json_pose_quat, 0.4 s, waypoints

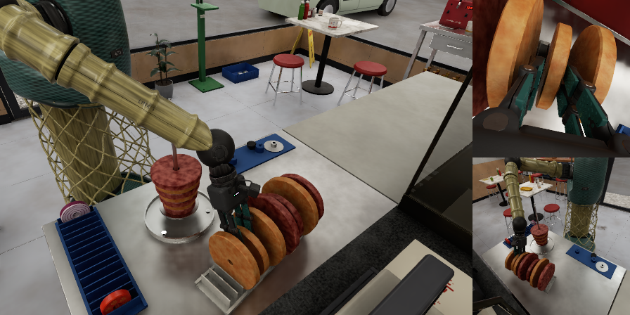R 913 -407 134, 36 -11 -93, -30 -95 -1, 29. Camera 1090 -871 744, -31 73 -60, 90 42 5
{"arm": {"position": [0.913, -0.407, 0.134], "rotation": [0.027, 0.970, -0.149, 0.191], "gripper": 0.029}}

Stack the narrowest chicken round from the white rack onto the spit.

{"arm": {"position": [0.917, -0.408, 0.125], "rotation": [0.027, 0.969, -0.149, 0.194]}}
